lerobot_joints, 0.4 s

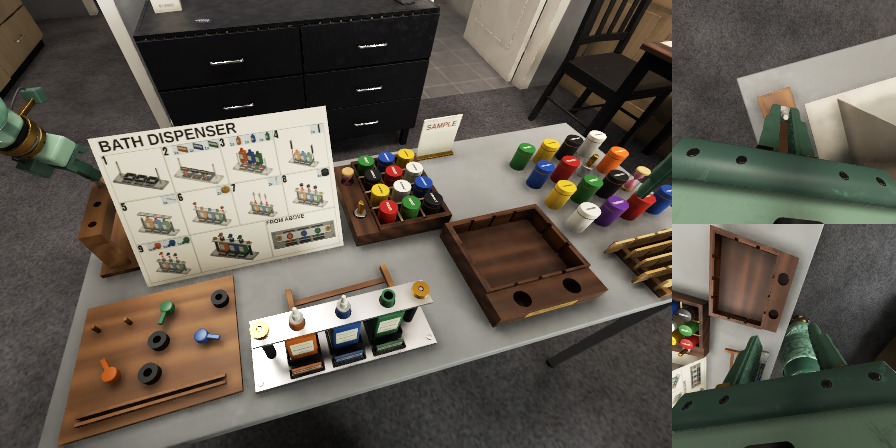R joints 132 78 -114 109 -121 118 -145, 416 -423 310, 1 0 -100, -71 -71 -1, 59. L joints 89 54 -93 52 117 -65 -2, 637 501 160, 40 -9 -91, -24 -97 -1, 11. Torso joints 313. Base. Head 0 51. Camera 152 0 593, 63 0 -78, 0 -100 0
{"right_j1.pos": 131.6, "right_j2.pos": 78.4, "right_j3.pos": -113.7, "right_j4.pos": 109.1, "right_j5.pos": -120.8, "right_j6.pos": 118.2, "right_j7.pos": -144.8, "right_grip.pos": 54, "left_j1.pos": 89.0, "left_j2.pos": 54.5, "left_j3.pos": -93.2, "left_j4.pos": 52.2, "left_j5.pos": 117.4, "left_j6.pos": -64.8, "left_j7.pos": -1.6, "left_grip.pos": 10, "t1.pos": 312.5, "forward.pos": 0.0, "left.pos": 0.0, "turn_left.pos": 0.0, "pan.pos": -0.1, "tilt.pos": 50.9}

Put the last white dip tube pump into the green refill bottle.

{"right_j1.pos": 131.9, "right_j2.pos": 78.4, "right_j3.pos": -113.6, "right_j4.pos": 109.2, "right_j5.pos": -120.9, "right_j6.pos": 118.6, "right_j7.pos": -145.0, "right_grip.pos": 54, "left_j1.pos": 100.5, "left_j2.pos": 56.7, "left_j3.pos": -95.5, "left_j4.pos": 56.0, "left_j5.pos": 120.6, "left_j6.pos": -75.9, "left_j7.pos": 5.2, "left_grip.pos": 0, "t1.pos": 311.1, "forward.pos": 0.0, "left.pos": 0.1, "turn_left.pos": 0.0, "pan.pos": -0.1, "tilt.pos": 51.0}
